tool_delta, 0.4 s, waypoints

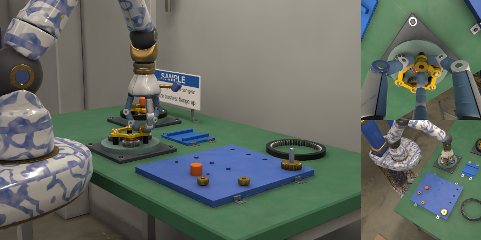R -99 328 1380, 0 100 0, -65 0 -76, 31, tips 0 -23 147, 21 11 146, -20 11 146. Base. Camera 1223, 0 22 98, 100 0 0

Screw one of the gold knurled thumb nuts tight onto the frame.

R501501499500500523488t500508500i495497500m505497500 B500500500
